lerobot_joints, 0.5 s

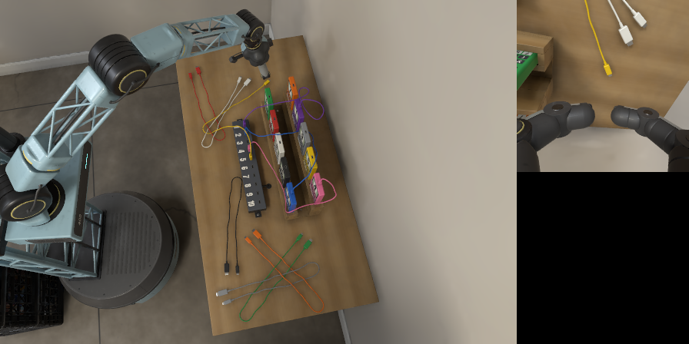R joints -31 54 9 66 -8 47 -66, 800 538 176, 18 15 -97, -29 95 10, 16, tips 0 -21 158, 30 124 157, 0 19 160, -30 124 157. Torso joints 513. Base. Camera 737 -374 1420, 2 35 -94, 100 -6 0
{"j1.pos": -30.9, "j2.pos": 53.9, "j3.pos": 9.1, "j4.pos": 65.8, "j5.pos": -8.2, "j6.pos": 47.3, "j7.pos": -65.9, "grip.pos": 11, "thumb_x.pos": 0.0, "thumb_y.pos": -20.8, "thumb_z.pos": 157.8, "index_x.pos": 30.3, "index_y.pos": 124.5, "index_z.pos": 157.1, "middle_x.pos": 0.0, "middle_y.pos": 18.8, "middle_z.pos": 160.2, "ring_x.pos": -30.3, "ring_y.pos": 124.4, "ring_z.pos": 156.8, "t1.pos": 512.8, "forward.pos": 0.0, "left.pos": 0.0, "turn_left.pos": 0.0}

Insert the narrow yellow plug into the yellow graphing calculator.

{"j1.pos": -32.8, "j2.pos": 66.8, "j3.pos": 8.1, "j4.pos": 52.4, "j5.pos": -5.9, "j6.pos": 53.6, "j7.pos": -81.5, "grip.pos": 11, "thumb_x.pos": 0.0, "thumb_y.pos": -21.2, "thumb_z.pos": 158.3, "index_x.pos": 30.3, "index_y.pos": 124.5, "index_z.pos": 157.1, "middle_x.pos": 0.0, "middle_y.pos": 19.5, "middle_z.pos": 160.3, "ring_x.pos": -30.3, "ring_y.pos": 124.2, "ring_z.pos": 157.0, "t1.pos": 514.3, "forward.pos": -0.1, "left.pos": 0.0, "turn_left.pos": 0.0}
